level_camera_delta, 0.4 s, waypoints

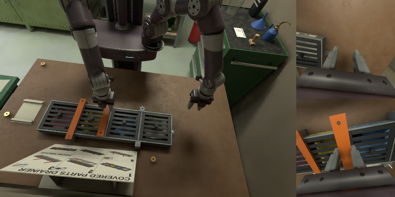R -155 692 366, 0 100 -1, 100 0 -9, 32. L 298 668 377, 0 100 0, 100 0 -9, 42. Base. Camera 812, 7 85 53, 100 -8 0

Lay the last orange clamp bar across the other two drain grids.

R496499501500500499490 L495498501500500499500 B501516500
